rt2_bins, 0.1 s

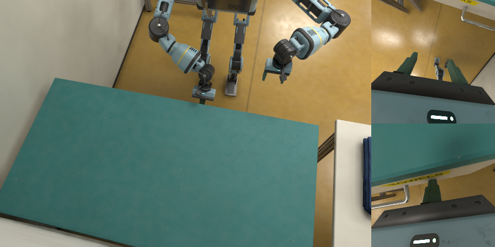R 633 -32 732, 55 -3 -84, -4 -100 1, 0. L 500 289 900, 2 -1 -100, -3 -100 1, 75. Base. Camera 1339 85 2106, -41 -12 -91, -19 98 -4

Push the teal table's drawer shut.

0 129 128 128 128 128 128 255 128 128 128 128 128 128 81 128 128 128
